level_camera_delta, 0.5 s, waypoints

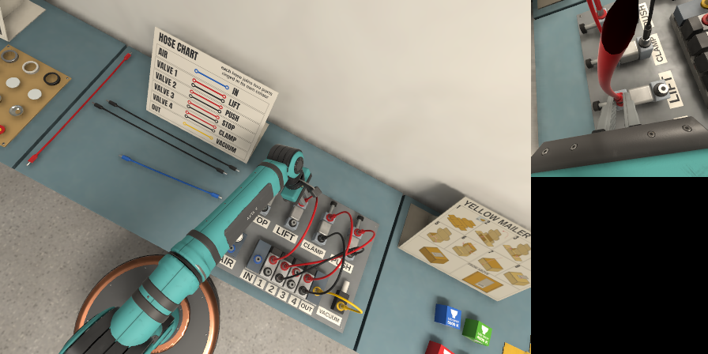R 277 870 212, 48 84 -26, -48 1 -88, 14. Base. Camera 961, 16 94 31, 99 -17 0

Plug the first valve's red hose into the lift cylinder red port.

R500505500500500501486 B500500500
